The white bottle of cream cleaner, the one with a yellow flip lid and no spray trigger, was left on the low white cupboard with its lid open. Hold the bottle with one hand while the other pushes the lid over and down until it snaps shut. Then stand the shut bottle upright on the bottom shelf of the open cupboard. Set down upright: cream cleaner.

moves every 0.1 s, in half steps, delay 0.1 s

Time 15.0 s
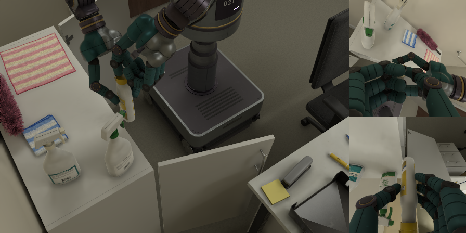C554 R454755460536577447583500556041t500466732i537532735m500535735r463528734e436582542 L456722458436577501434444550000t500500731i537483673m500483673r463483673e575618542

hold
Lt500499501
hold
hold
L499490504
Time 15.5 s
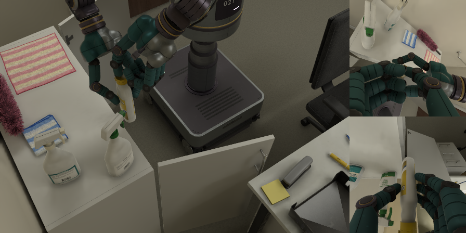C554 R454755459536577447583500556041t500466732i537532735m500535735r463528734e436582541 L456723458436577501434444550000t500501733i537483673m500483673r463483673e576618542

R501490506 L502474504
R507492515 L510446507499498497500
R516498526 L525426510501496496500
R532508542500498500500 L553428515503490492500e519450525
R545522555 L582446518507484490500
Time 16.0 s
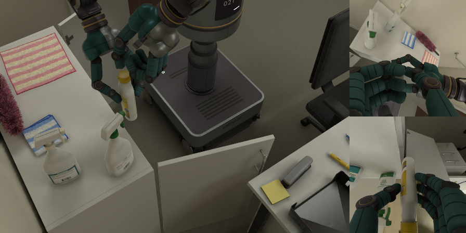C554 R457756462536577447583500556041t500466732i537532735m500535735r463528734e437582542 L459712458437578499431445547000t500500733i537483673m500483673r463483673e577611545

R550540561498502499500 L600464518508480488500t500500499
R547556562498508499500 L604476518509480487500
R538572553500516500500 L600482521509482487500
R529582539500522500500t500518494m500489497r500490497e458592437 L598484519510482485500
R518592527501528498500e460610428 L601484519510482485500
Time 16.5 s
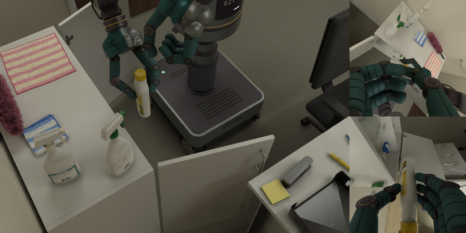C554 R468772476531576443587501549041t500466732i537532735m500535735r463528734e430592535 L486705463446584493418450530000t500500732i537483673m500483673r463483673e589594557

R509596518501532498500e469624422 L603484520510480485500
R503598514503534499500e479632425 L606484520511480484500
R501596513503534499500e487636430 L606482520511480484500
R502596511502534501500e493640437 L604484521511480484500
R503596509502534501500e498642447 L604484521510480482500
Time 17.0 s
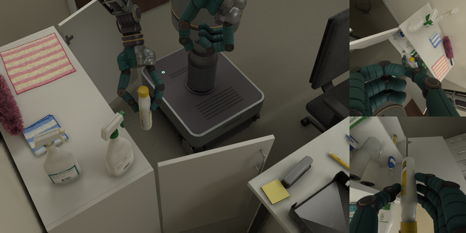C554 R469800480513576436598500520040t500466732i537532735m500535735r463528734e422626515 L514701467458590490409459508000t500500732i537483673m500483673r463483673e595581569

R504596508502536501500e504642456 L601484519509482484500
R501596506500536500500e511640464 L595484517510482485500
R503596507501536498500e515638474 L581488517509484487500
R504596505501534498500e515630486 L564490513508488488500
R504596505500534500500e516628494 L544492511504492491500
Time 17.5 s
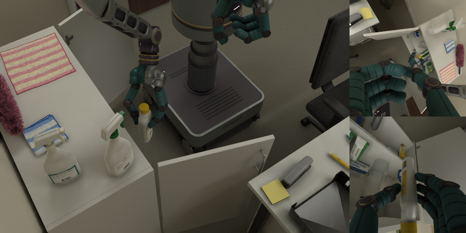C554 R468828482491576436599501487040t500466732i537532735m500535735r463528734e422666505 L539698471469595490406468489000t500500732i537483673m500483673r463483673e599574578

R502596504498536499500e523626499 L528494509505496493500
R503592502498536499500e525618505
R502596504499534497500e526610511 L505498503
R503596502499534497500e527606517
R503594502499534497500e530600520
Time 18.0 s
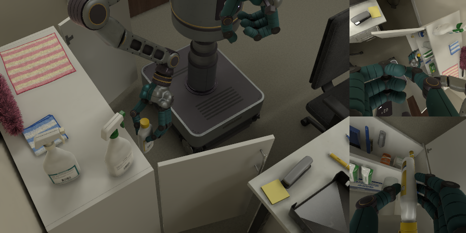C554 R467857483470576443589501455040t500466732i537532735m500535735r463528734e428701506 L544698472473596492405472486000t500500732i537483673m500483673r463483673e599573579

R502588501499532497500e530592523
R502582501499530497500e529582525
R503570499499526497500e526568523
R501552498498520496500e521550519
R499532497498512496500e513530514
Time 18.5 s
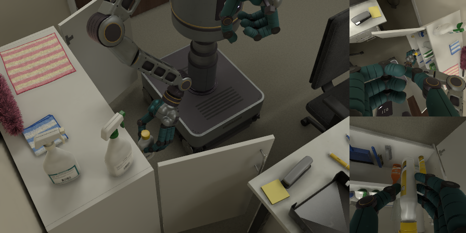C554 R467882484454576454573502431040t500466732i537532735m500535735r463528734e438727512 L544698472473596492405472486000t500500732i537483673m500483673r463483673e598573579

R501516498498508496500
R501502498
R502496501499500497500
hold
hold
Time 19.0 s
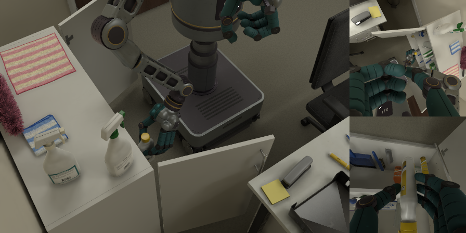C554 R467886484453576456569501427040t500466732i537532735m500535735r463528734e440732514 L544698472473596492405472486000t500500732i537483673m500483673r463483673e598573579

hold
hold
hold
R500492500
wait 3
R501496503 L499498504
